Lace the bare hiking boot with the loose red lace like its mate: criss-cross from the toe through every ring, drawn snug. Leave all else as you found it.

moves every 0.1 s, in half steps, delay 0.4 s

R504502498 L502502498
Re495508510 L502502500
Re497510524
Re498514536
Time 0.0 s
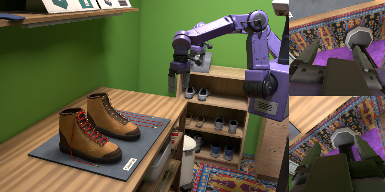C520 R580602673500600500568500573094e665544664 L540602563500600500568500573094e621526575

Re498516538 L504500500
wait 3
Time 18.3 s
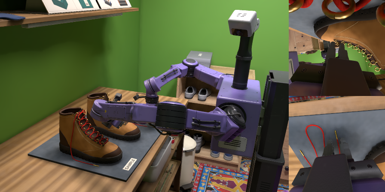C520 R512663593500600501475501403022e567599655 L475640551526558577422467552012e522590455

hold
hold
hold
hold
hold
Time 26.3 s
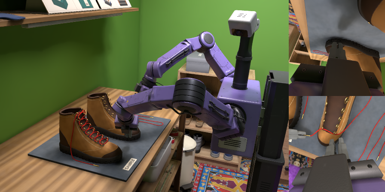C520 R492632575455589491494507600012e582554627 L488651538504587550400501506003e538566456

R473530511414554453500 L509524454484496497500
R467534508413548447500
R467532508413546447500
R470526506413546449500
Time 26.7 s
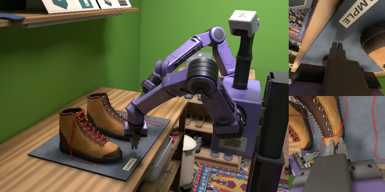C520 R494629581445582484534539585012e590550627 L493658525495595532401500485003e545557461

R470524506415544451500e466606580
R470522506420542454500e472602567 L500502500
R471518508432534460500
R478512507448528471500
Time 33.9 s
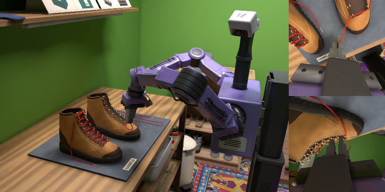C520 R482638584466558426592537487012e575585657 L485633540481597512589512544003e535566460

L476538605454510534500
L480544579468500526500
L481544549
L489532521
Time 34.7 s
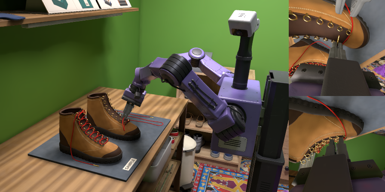C520 R482638584466558426592537487012e575584657 L479639563462592489592537487003e528562493

hold
R498504496 L498504500
R498506494 L498506500498500500500
R497508488 L498506504
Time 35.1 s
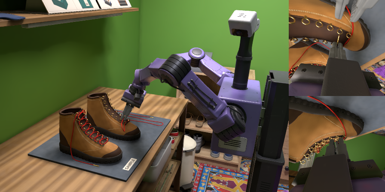C520 R482638584466558426592537487012e575584657 L478641563462592489592537488003e527563495

R495512486 L500506506
R491514481 L500506508502500500500
R491516479502500500500 L501506510506502500500
R489516477 L501506514512504499500
R489516477502502500500 L501506518516508497500
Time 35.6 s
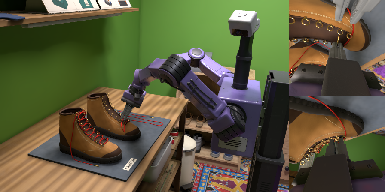C520 R482638583466558426592537487012e574585657 L478641563462592488592537487003e527563496

R491516479 L501506518520508497500
R493516484 L501508516520508497500
R495512488 L501506512518506497500
R497510490 L501506510514506499500
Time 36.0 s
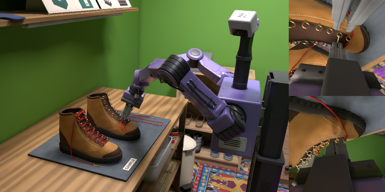C520 R481641580466559426592537488012e572585655 L478642565461592491592537487003e526564496

hold
L500502502504502500500
hold
hold
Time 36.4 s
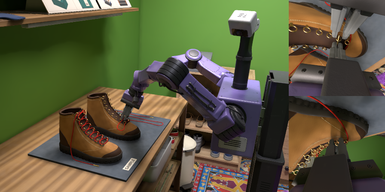C520 R479643577466559427592537487012e569586653 L478642568463593503592537488003e525565491

R500502500
hold
R500502500502500500488
hold
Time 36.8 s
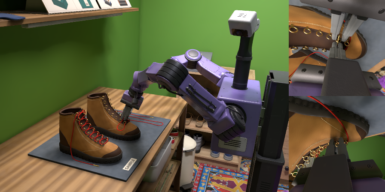C520 R479643576466559427592537487012e569586652 L478642568463593507592537487003e524566490

hold
R500502500500500500500
hold
hold
L500502500500500500510
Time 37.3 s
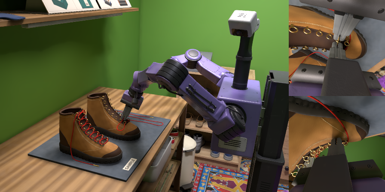C520 R479643576466560427592537487003e569586652 L478642568463593507592537487003e524566489

L500502500500500500509
hold
hold
hold
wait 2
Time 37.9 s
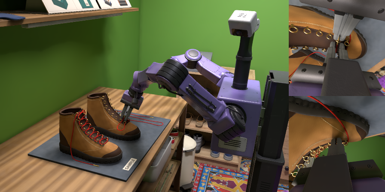C520 R479643576466560427592537487003e569586652 L478642568463593507592537487012e524566490

R502502502
R502502506
R503502514
R503502522
R504502530
R506504536500500498500 L500500500
R510504539505504488500 L502488498500504500500
R514508535509506476500 L502478494500508502500
R515512527516510461500 L493476486500518506500
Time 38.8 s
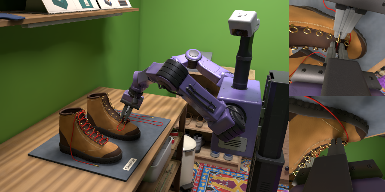C520 R479643579466559427592537487003e570586654 L478642568463593507592537487012e524566490

R515516525523514449500 L483484479500528508500e495512454
R516520535525516445500 L473494478500532508500
R521524555527516449500e488468457 L473502480500528506500
R531526586524512465500e508480492 L481504489500518504500
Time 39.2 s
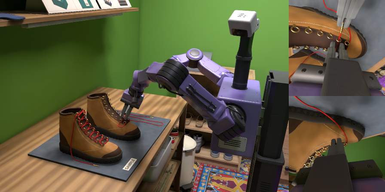C520 R480644584468562429594533486003e572584654 L478641568463593508592537486012e525565489

R540526614519510479500 L492502498500510504500
R545526633517506491500
R544526639516504495500
R545528637516502495500
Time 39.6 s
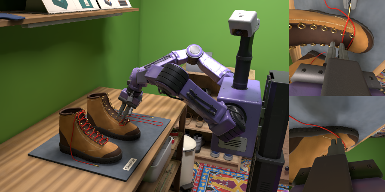C520 R483647590483578440598507481003e569578646 L475639565461591513587541471012e524568481

R543528637516502495500e544498540
R545528637516504495500e544502540
R544528639516504495500e542504538 L500502500
R545528637518504495500e540504532
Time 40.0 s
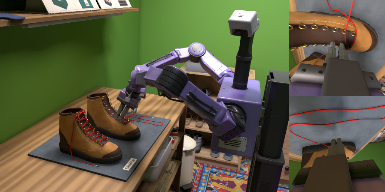C520 R490650610488585449597500477003e574576651 L474638565460591515584542467012e523569480

R545528637518502495500
R543530633520502495500
R539534626520502495500
R532534606520502495500
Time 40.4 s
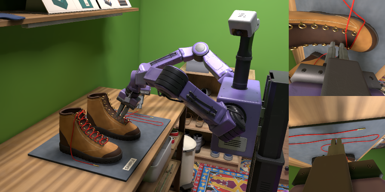C520 R497655633489590457597500475003e581576658 L474639564460591515585542468012e523569480

R524532581518502495500
R515522547
R507512520
hold
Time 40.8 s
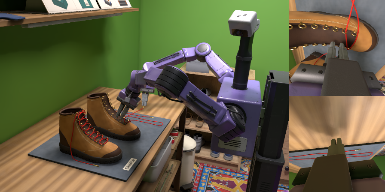C520 R504659655491594467596500473003e586578662 L474639564460591515585543468012e523569480

hold
hold
R497504490508500496527
R493504480518500495500e485478475
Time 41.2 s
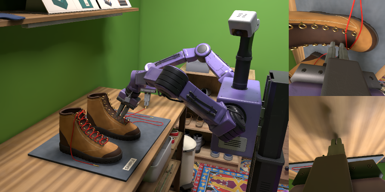C520 R507663666493596475596500472003e587578663 L474639564460591515585542468012e523569480

R490504467529500492500
R490504461535500490500
R490502465533500492500
R494504472526500493500
R495502482516500497500
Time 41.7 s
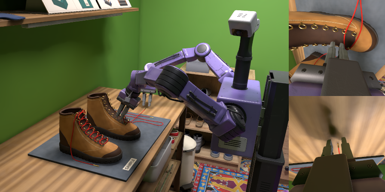C520 R507663665494597478596500473030e585577661 L474639565460591515585542468012e523569480

hold
hold
hold
hold
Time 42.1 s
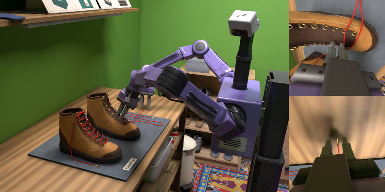C520 R505664659499600496596500473030e580571652 L474639564460591515585542468012e523569480

hold
R495508488500510498492
R491512477500518498500
R491520473500520498500
R493522480500516500500
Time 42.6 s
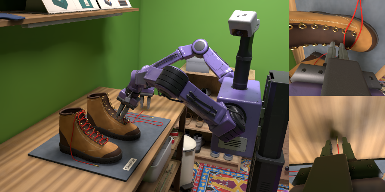C520 R505664658499600500596501473030e579570650 L474639564460591515585542468012e523569480

hold
hold
hold
hold
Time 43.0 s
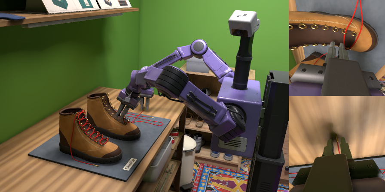C520 R504665655500600500594500466022e577570648 L474639564460591515585542468012e523569480

hold
R500502500500500500478
hold
hold
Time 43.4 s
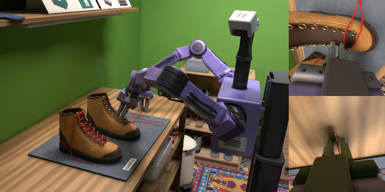C520 R504667654500600500592500462022e575571647 L474639564460591515585542468012e523569480

hold
hold
hold
R502476500500496502500
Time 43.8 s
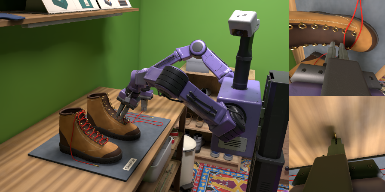C520 R504667654500600500593500462003e575571647 L474639564460591515585542468012e523569480

R504446504502490504500e532472506
R510404509505478510500e560454509
R517376515509468515500e581444513
R527358522513462521500e604436510
R538350528517464523500e618438507
R550350535523478525500e632438497
R560356539527492528500e637444486
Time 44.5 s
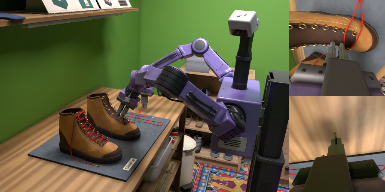C520 R504660654498600501594502467003e580567648 L473639564460591515585542468012e523569480

R560374539527502526500e628468499
R556396533523504521500e617526557
R548410531521506519500e597576602
R550402537523508523500e585614621
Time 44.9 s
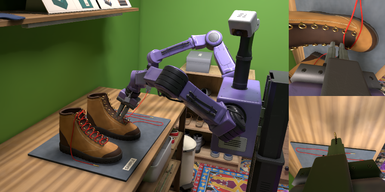C520 R509635659484598508598517487003e598557649 L474639564460591515585542468012e523569480

R559382547526512530500e574622606
R571364552530514532500e564616582
R577354552532516534500e549596555
R579352552534516534500e534576536
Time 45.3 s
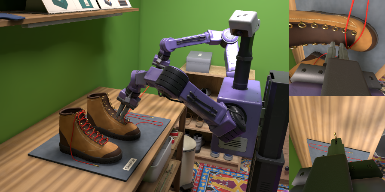C520 R519616664471593521594532490003e618558656 L474639564460591515585543468012e523569480

R577354552534514534500e523560525
R579354550532514532500e513546519
R579354550532514532500e505534514
R581352549532514534500e497524510
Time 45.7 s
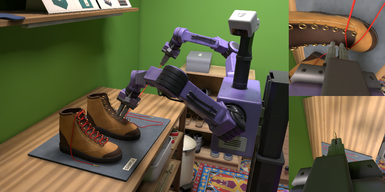C520 R529594671457582537586550491003e630577671 L474639564460591515585542468012e523569480

R581352549532514534500e494516508
R578360546530512532500e494506504
R572370542528512530500e496496500
R560394533525510525500e494492498
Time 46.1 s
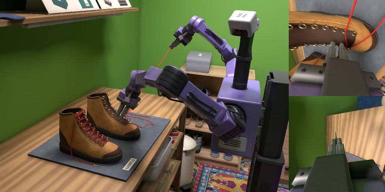C520 R544567680445562556573569497003e633588676 L474639564460591515585542468012e523569480

R547418525519508519500e494492498
R529450516511506513500
hold
hold
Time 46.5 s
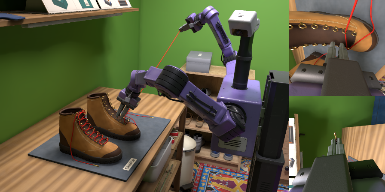C520 R555546687440543567561579504003e633589676 L474639564460591515585542468012e523569480

hold
hold
hold
hold
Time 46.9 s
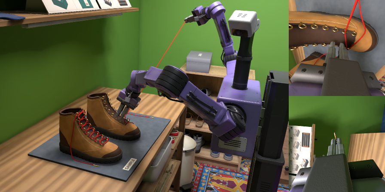C520 R561534690439532573553584508003e632589676 L474639564460591515585542468012e523569480

R500502500
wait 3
R498506498500498498500 L502498498
R485520487500492492500 L508480494500498498500
R467540474501484484500 L515460487504492496500
R444566459502474472500 L515454477515468485500
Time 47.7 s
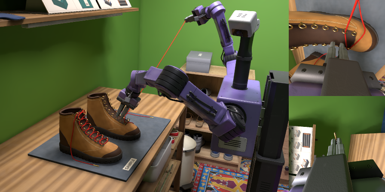C520 R561534690439531573553584508003e632589676 L474639564460591515585542468012e523569480

R427586446502466462500 L514464471528442473500
R413602435502460456500 L508478466536420462500e518490467
R404612427501456452500 L504486468542410458500e516496465
R402616424501456452500 L502490468542406456500e514500461
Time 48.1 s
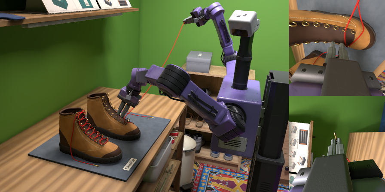C520 R558538688437534570557581512003e632589676 L475634563461591515586542470012e524568479

R404616423501454450500 L502490470542406456500e518500461
R406616425501454450500 L502490468542406456500e518500457
R408616425501454450500 L502488470542406456500e523500455
R408616427501454450500 L502488470542406456500e525500451
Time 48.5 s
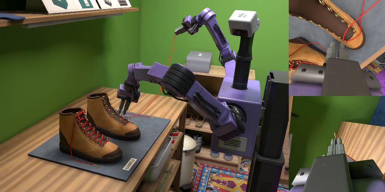C520 R544554677433550556571565527003e630590677 L476630558472594520595524518012e528566473

R410614425501454452500 L500490472542408456500e525502453
R410614427501454452500e411484485 L493498480539412448500e512510465
R412614425503452452500e401488478 L486508491537418438500
R416608419509446454500e399494474 L480520503536426426500
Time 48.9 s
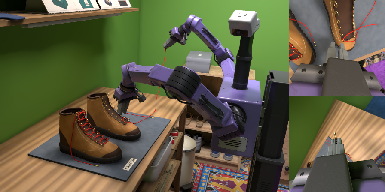C520 R528573665438568539577542547003e622587677 L477628553482593531573491568012e531566466

R421600409514436461500e401498470 L473528511536434420500
R434584396524424469500e411504471 L471530516537438416500
R446570385531412478500e421512474 L469530518537440416500
R455562377535404484500e423518472 L469526518535442418500
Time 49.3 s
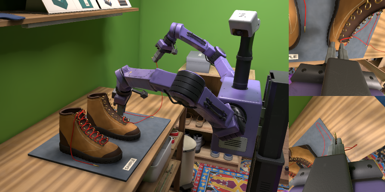C520 R513592652452584525570520568003e608584674 L476627550491589545523458588012e533568460

R457558375537400488500e424522468 L469524516532444422500
R455560373537398488500e420526462 L473520513528454435500
R455560375537398488500e418528455 L479516511523464451500
R457560373535400486500e417530447 L488510505514478471500
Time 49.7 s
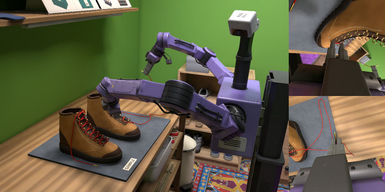C520 R502606635458589518536498593003e593585670 L471632552512576564467442575012e526575461

R459558376537402486500e415530437
R457560375539410484500e412524419
R455560373541424482500e411516399
R453558373547452481500e410492361
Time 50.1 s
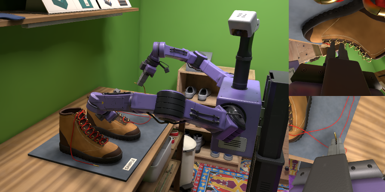C520 R495616614457589512478477595003e579589664 L466635555518559578430452553012e521583461

R453556377551480481500e417480331
R456554393549498485500e432484322
R457552413541504488500e451500335
R463548446526504493500
